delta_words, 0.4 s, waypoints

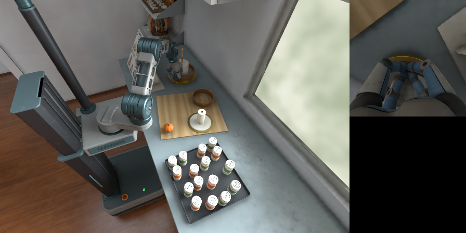R 1 808 1025, 15 98 16, -46 -7 88, 5, tips 0 -13 155, 10 0 156, 0 11 158, -7 0 157. Base. Camera 1683, -1 78 63, 100 2 0

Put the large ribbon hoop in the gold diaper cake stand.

R down 1 near 1 open 15t500490501i510500500m500510499r488500500 B501500500
